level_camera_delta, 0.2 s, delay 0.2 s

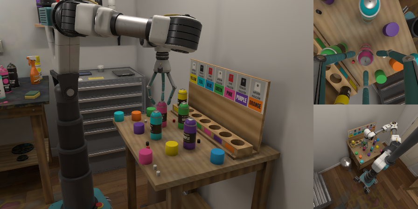R 26 381 1137, 0 100 0, -79 0 61, 64, tips 0 -38 199, 34 19 200, -33 19 199. Base. Camera 1364, 0 33 94, 100 -1 0

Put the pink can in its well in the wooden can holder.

R500539500500500500501t500500501i500500500m500501500 B500500500
